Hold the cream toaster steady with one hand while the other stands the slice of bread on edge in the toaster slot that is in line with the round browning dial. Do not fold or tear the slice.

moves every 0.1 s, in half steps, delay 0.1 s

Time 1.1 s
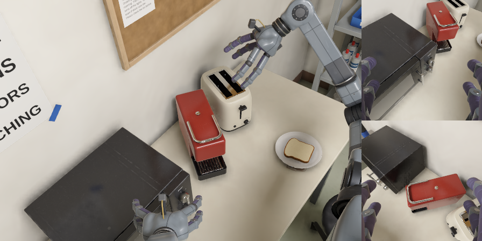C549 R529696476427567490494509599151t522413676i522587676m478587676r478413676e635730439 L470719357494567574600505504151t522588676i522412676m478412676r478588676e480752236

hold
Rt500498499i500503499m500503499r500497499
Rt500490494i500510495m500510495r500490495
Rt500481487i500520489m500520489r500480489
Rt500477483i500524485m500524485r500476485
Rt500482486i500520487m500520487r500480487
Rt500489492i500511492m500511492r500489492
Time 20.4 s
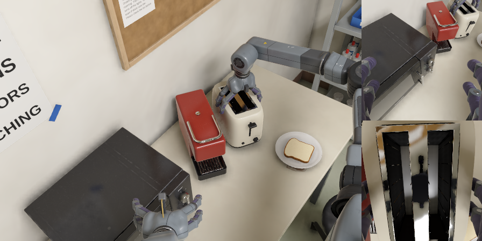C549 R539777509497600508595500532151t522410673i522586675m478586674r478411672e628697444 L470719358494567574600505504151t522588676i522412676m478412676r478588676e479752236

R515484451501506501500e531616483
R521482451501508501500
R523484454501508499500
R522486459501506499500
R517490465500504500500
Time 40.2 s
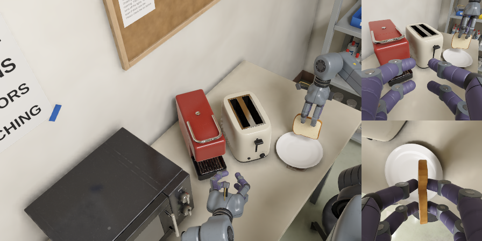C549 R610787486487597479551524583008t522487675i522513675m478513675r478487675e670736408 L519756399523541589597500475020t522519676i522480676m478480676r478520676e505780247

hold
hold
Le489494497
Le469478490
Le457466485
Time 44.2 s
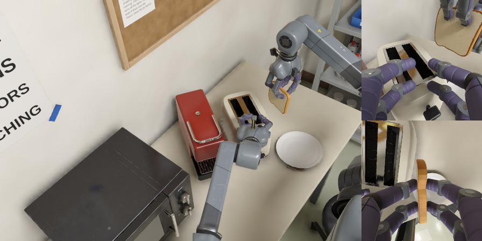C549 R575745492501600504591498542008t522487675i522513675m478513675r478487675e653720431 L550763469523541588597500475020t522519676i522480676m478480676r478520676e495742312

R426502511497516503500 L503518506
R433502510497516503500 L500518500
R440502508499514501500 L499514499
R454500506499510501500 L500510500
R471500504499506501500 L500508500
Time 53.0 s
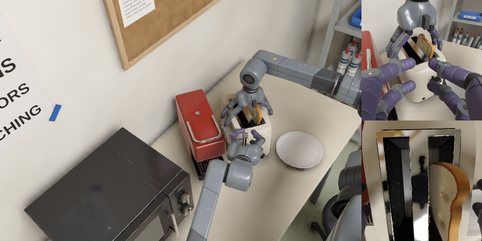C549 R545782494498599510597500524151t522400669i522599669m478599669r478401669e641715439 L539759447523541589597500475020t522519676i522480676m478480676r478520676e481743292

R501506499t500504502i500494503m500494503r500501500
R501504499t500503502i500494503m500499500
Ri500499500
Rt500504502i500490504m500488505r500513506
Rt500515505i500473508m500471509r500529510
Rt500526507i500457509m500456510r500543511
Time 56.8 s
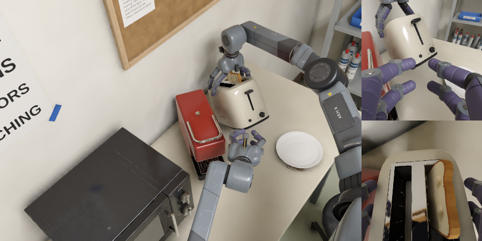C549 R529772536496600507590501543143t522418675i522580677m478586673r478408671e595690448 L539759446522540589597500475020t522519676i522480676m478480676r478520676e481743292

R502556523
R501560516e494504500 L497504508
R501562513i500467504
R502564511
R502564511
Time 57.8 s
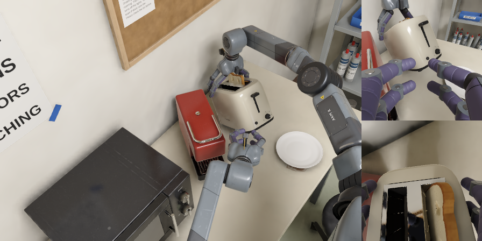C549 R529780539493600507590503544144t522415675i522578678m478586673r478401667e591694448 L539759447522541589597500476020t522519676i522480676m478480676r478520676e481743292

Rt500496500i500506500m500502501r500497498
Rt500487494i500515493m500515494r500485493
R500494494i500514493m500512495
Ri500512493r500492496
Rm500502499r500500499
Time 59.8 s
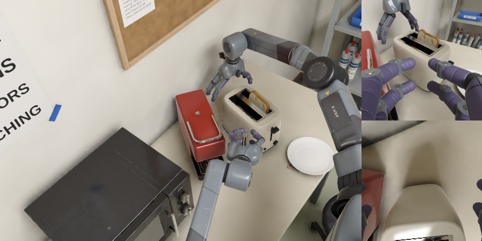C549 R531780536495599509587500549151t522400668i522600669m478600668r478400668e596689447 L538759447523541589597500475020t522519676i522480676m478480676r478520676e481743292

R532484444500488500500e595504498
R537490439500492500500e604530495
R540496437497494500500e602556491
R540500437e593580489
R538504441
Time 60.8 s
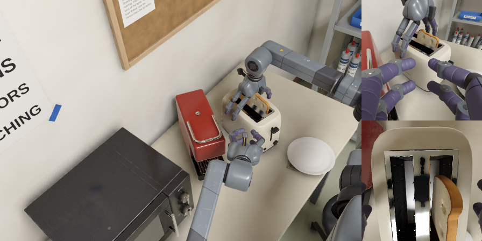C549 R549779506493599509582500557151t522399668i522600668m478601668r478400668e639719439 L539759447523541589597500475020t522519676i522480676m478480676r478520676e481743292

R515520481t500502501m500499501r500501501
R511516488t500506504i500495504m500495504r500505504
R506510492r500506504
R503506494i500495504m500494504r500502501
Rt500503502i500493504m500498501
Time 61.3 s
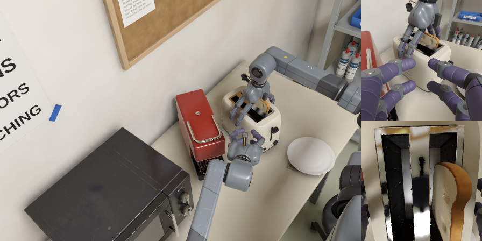C549 R552783502493599510583500556151t522405672i522597671m478599670r478401670e643726436 L539759447523541589597500475020t522519676i522480676m478480676r478520676e481743292

Rt500503501i500490504m500488505r500511505
R501504499t500514504i500475508m500472509r500528510
Rt500525506i500460509m500457510r500544511
Rt500526507i500458509m500456510r500548511
Rt500524506i500460508
Rr500543510
Ri500462508
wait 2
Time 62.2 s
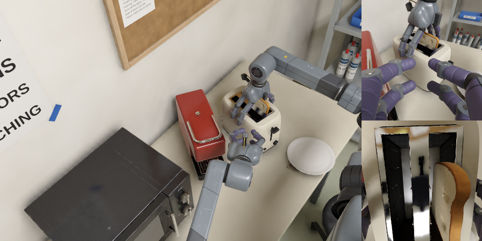C549 R552782502494599509583500556151t522411673i522588673m478590672r478409672e643726436 L539759447523541589597500475020t522519676i522480676m478480676r478520676e481743292

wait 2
R501504499
R501500499
R501494499
R501486499
R501480499500500500500
R501478499t500524506i500464507m500463508
R499472499
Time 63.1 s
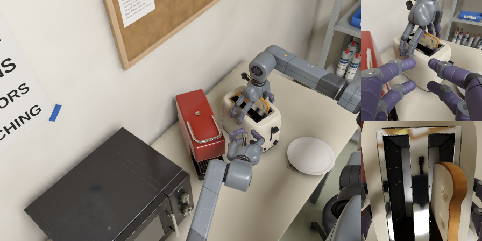C549 R552781502494599509583500556151t522411673i522586674m478587674r478410672e643726436 L538760447523541589597500475020t522519676i522480676m478480676r478520676e481743292

R499468499
R497466497t500523506i500461507m500461508
R497468494
R499464493
hold
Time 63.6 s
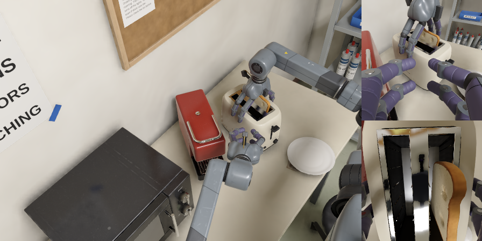C549 R552778502494599508583500556151t522411673i522586674m478587674r478411673e643725437 L539760448523541588597500475020t522519676i522480676m478480676r478520676e481743292

hold
hold
hold
hold
R499482493
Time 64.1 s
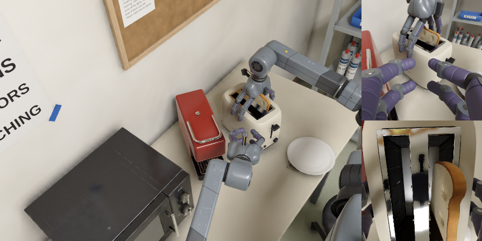C549 R552776503494599508583500556151t522411673i522586674m478587674r478411673e643725437 L538760448523541588597500475020t522519676i522480676m478480676r478520676e481743292

R499480490
hold
hold
R502484496
hold
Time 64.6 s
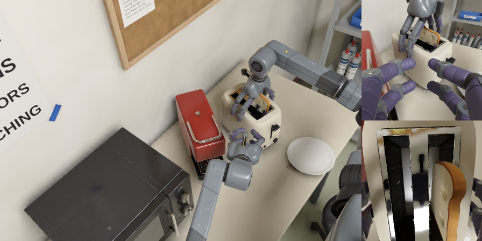C549 R552776502494599508583500556151t522411673i522586675m478587674r478411673e643725437 L538760448523541588597500475020t522519676i522480676m478480676r478520676e481743292

hold
R497484497
R494484503
R491484511501502501500
R486484521
R480484529501504501500
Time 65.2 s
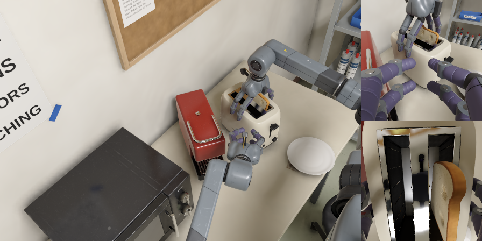C549 R551776504494599508583500556151t522411673i522586675m478587674r478411673e641723438 L539760448523541588597500475020t522519676i522480676m478480676r478520676e481743292

R474484534503504500500
R473484538503504500500
R471482542501506501500
R471482542503506503500
R472482544504506502500
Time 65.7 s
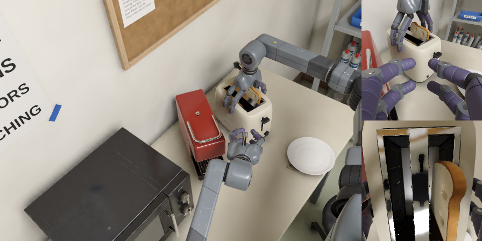C549 R544776515495600508585500552151t522411673i522586675m478587674r478411673e631705444 L538760448522541588597500476020t522519676i522480676m478480676r478520676e481743292

R474484543503506500500
R472484544501506501500
R471482542
R471482542504504502500
R474482540504506502500
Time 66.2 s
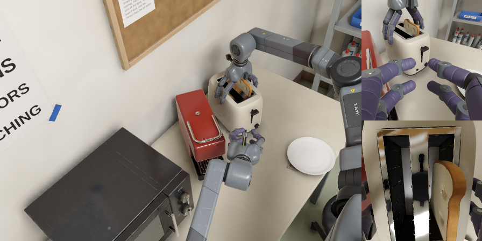C549 R536776528495600508588500548151t522411673i522586675m478587674r478411673e613691447 L538760448522541588597500476020t522519676i522480676m478480676r478520676e481743292

R478484536503506500500
R483488529503504500500
R489490521e456498499
R494492511501502501500e472496499
R498494504e484502501 Le504502499
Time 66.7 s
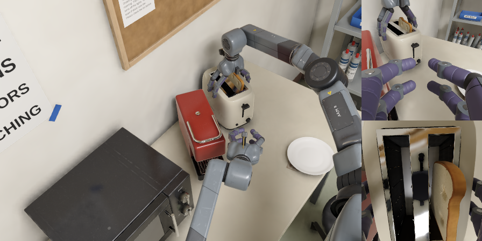C549 R530777538496600509589500545151t522411673i522586675m478587674r478411673e596691448 L538760448522541588597500476020t522519676i522480676m478480676r478520676e481743292

R501496499e496496498
R504498496
R502496496
R502496493
R505498493e501488499
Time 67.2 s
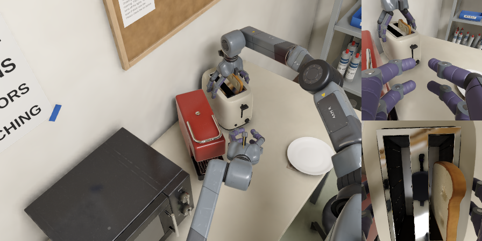C549 R529780539495599509590500544151t522411673i522586675m478587674r478411673e593692448 L538760448523541588597500475020t522519676i522480676m478480676r478520676e481744292

R506510495t500520505i500467507m500467507r500534508
R507510496501502501500t500508503i500486504m500486504r500514505
Rt500499500i500501500m500500501r500500501
Rt500498500i500501500m500501500r500499500
Rt500498500i500503500m500502501r500499501
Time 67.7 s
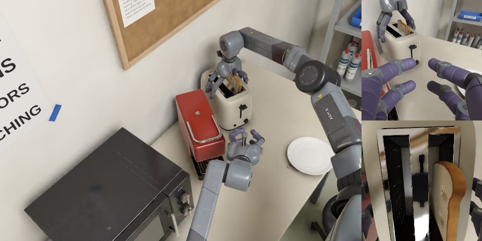C549 R528780539496599509590500544151t522409673i522587674m478588674r478409672e590692447 L538760447523541589597500475020t522519676i522480676m478480676r478520676e481744292

Rt500498500i500503500m500502501r500499501
R511508498t500494496i500508496m500508496r500495497
Rt500491494i500509495m500510494r500494496
Rt500493495m500508495
Rt500499500i500503498m500503498
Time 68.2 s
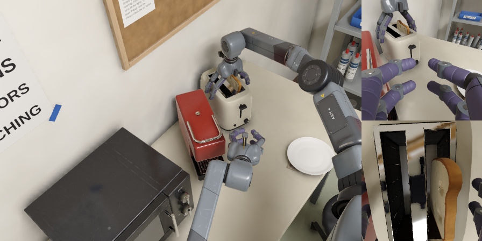C549 R529780539495599510590500544151t522401669i522595671m478597671r478401669e592691447 L539759447523541589597500475020t522519676i522480676m478480676r478520676e481744292

Rt500503502m500499500
R501500499r500502501
Rt500502501
Rr500503502
Rr500504502
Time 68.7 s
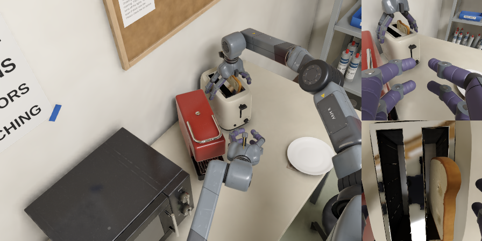C549 R529781539495599510590500544151t522401669i522598669m478599669r478398668e592691447 L538759447522541589597500475020t522519676i522480676m478480676r478520676e481744292

hold
Rr500504502
R501500499r500504502
R501494499
R503488494r500504502
R505474490
R505460485
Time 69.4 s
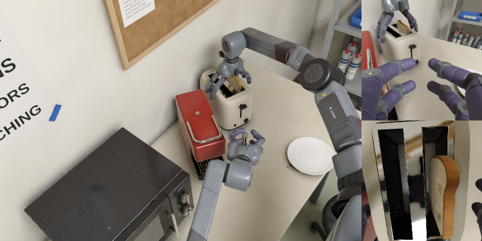C549 R530779538495599510590500543151t522401669i522598669m478599669r478402669e593690447 L538759447523541589597500475020t522519676i522480676m478480676r478520676e481744292

R510452478500502500500
R517450471499504499500t500498498i500503498m500503498r500497498
R530460465497508500500t500489491i500512492m500511492r500487491
R539474462497514500500t500485487i500517490m500517490r500481489e574490492
R541486462497516500500
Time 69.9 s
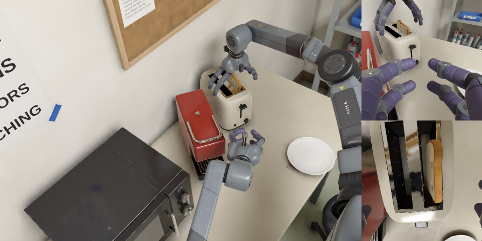C549 R535768531495599510592500539151t522394664i522605665m478605665r478396665e605683446 L538759447523541589597500475020t522519676i522480676m478480676r478520676e481744292

R537492466497514500500i500508495
R533496470499512499500r500497498
R531498475497512497500i500501499
R531498475496512498500
R531500475497512500500
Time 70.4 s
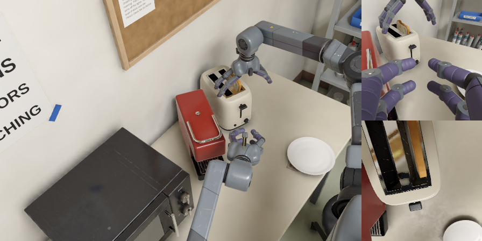C549 R545766523497600509596501527151t522386656i522616659m478616659r478384659e622685444 L538759447523541589597500475020t522519676i522480676m478480676r478520676e481744292

R528500474497510500500
R525500477499510499500e527500491
R522498477499510499500e522482488
R522496477499510499500e522474485
R525498477499508499500e518464484
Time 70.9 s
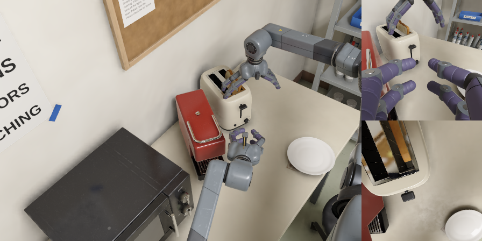C549 R551767516497600508599501517151t522386656i522616659m478616659r478384659e632687442 L539759447523541589597500475020t522519676i522480676m478480676r478520676e481744292

R528500477497510500500e515456481
R541500468497516500500
R557498453497522500500
R569498440496526501500
R575504434496528501500
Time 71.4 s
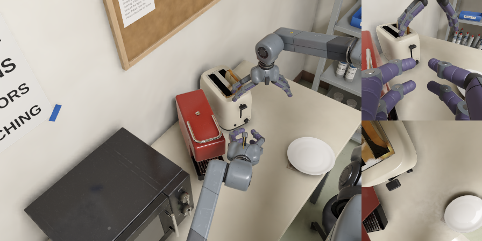C549 R563767507498600507600502502151t522386656i522616659m478616659r478384659e639674434 L539760447523541588597500475020t522519676i522480676m478480676r478520676e481744292

R574512436496528498500
R568524441496526498500
R564536445494524500500
R559546446494522500500
R559550446497522500500
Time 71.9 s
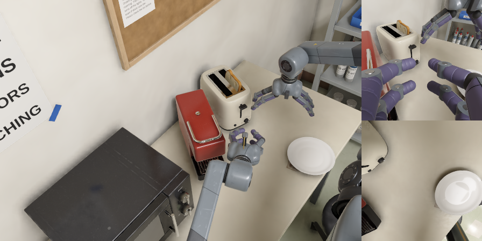C549 R582773490499600505597502476151t522386656i522616659m478616659r478384658e650661420 L539759447523541589597500475020t522519676i522480676m478480676r478520676e481744292

R558550445497522500500
R556550446497520500500
R558552448497520500500
R558550448497522500500
R558550448497522500500
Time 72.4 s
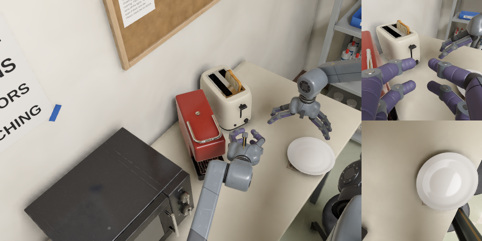C549 R598788475499600503590502457151t522386656i522616659m478616659r478384658e654656412 L539759447523541589597500475020t522519676i522480676m478480676r478520676e481744292

R555548450497520500500
R549542456497518500500
R536532465499514499500
R524522476499508499500
R513512488499504499500
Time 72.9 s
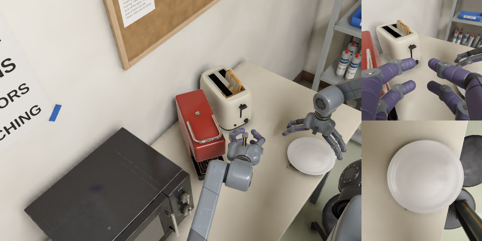C549 R611799463500600501582501442151t522386656i522616659m478616659r478384658e656654407 L539759447523541589597500475020t522519676i522480676m478480676r478520676e481744292

R504504496
hold
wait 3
R500502503
hold
hold
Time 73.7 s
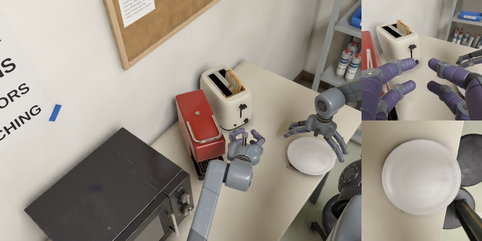C549 R612800463500600500581500441151t522386656i522616659m478616659r478384658e656654408 L539759447523541589597500475020t522519676i522480676m478480676r478520676e481744292

R500500500
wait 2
R500510500
R500522500
R500540500
R501554499
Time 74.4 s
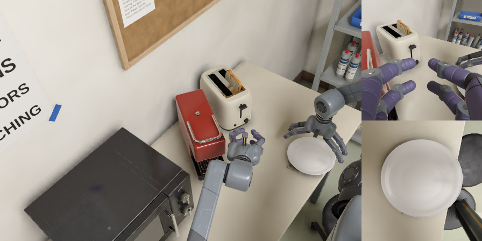C549 R612803463500600500581500441151t522386656i522616659m478616659r478384658e656655410 L539759447523541589597500475020t522519676i522480676m478480676r478520676e481744292

R500558497
R501550499500502500500
R500540497
R499532499
R499526501
